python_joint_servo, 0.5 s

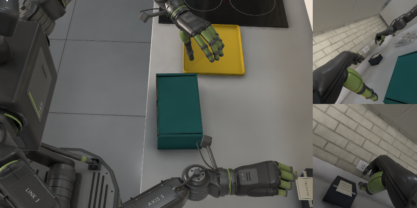R joints 93 46 -96 82 -4 -31 105, 742 -247 171, 80 13 -59, 60 -6 80, 12, tips 15 28 125, 15 65 125, 6 44 74, -10 40 66, -21 39 60. L joints 113 61 -113 105 -27 12 126, 550 135 167, 40 -51 -76, -47 60 -65, 96, tips 15 12 123, 21 -106 124, 4 -106 125, -13 -107 122, -28 -104 103. Torso joints 332. Base. Camera 450 -659 1023, -2 58 -81, 100 5 0
right.servo_j([1.622, 0.810, -1.673, 1.431, -0.075, -0.550, 1.832])
right.gripper.move(0.012)
right.move_thumb(0.015, 0.028, 0.125)
right.move_index(0.015, 0.065, 0.125)
right.move_middle(0.006, 0.044, 0.074)
right.move_ring(-0.010, 0.040, 0.066)
right.move_little(-0.021, 0.039, 0.060)
left.servo_j([1.973, 1.057, -1.964, 1.833, -0.474, 0.214, 2.191])
left.gripper.move(0.096)
left.move_thumb(0.015, 0.012, 0.123)
left.move_index(0.021, -0.106, 0.124)
left.move_middle(0.004, -0.106, 0.125)
left.move_ring(-0.013, -0.107, 0.122)
left.move_little(-0.028, -0.104, 0.103)
torso.move(0.332)
base.move(0.000, 0.000, 0.000)

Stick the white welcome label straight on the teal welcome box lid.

right.servo_j([1.412, 0.751, -1.523, 1.306, -0.327, -0.434, 1.995])
right.move_thumb(0.015, 0.029, 0.125)
right.move_index(0.015, 0.065, 0.126)
left.servo_j([1.971, 1.057, -1.963, 1.832, -0.474, 0.214, 2.190])
left.move_thumb(0.016, 0.012, 0.123)
left.move_index(0.021, -0.105, 0.124)
left.move_little(-0.028, -0.104, 0.102)
